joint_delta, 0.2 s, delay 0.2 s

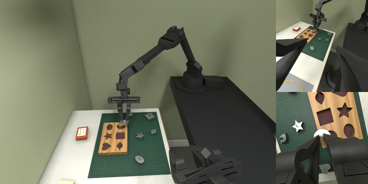R joints 33 37 78 26 54 108, 477 -115 67, -1 41 -91, 100 3 0, 9. L joints 31 -20 148 107 37 47, 293 195 226, 34 -87 -35, -94 -33 -11, 66. Camera 406 459 574, 1 -85 -53, -100 -1 0

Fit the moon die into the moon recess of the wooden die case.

R496526475485514500496
